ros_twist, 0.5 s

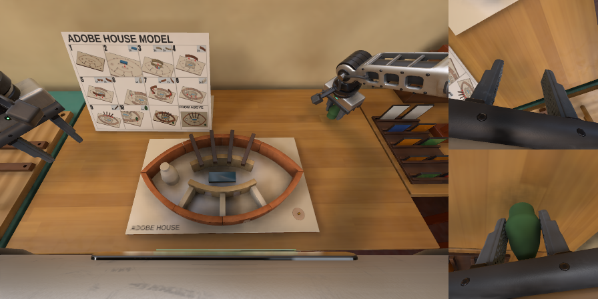R 561 -394 48, 17 -31 -94, 89 46 1, 40. L 307 333 212, 1 -1 -100, -79 61 -1, 50. Base. Head 0 58. Camera 109 0 516, 53 0 -85, 0 -100 0

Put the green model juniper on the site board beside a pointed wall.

right_twist: {linear: {x: -0.243, y: 0.099, z: 0.023}, angular: {x: 0.01, y: 0.01, z: -0.80}}
right_gripper: {position: 0.030}
left_twist: {linear: {x: -0.012, y: 0.048, z: -0.029}, angular: {x: 0.00, y: 0.01, z: 0.08}}
left_gripper: {position: 0.050}
cmd_vel: {linear: {x: 0.000, y: 0.000}, angular: {z: 0.000}}
head: {pan: 0.00, tilt: 0.00}
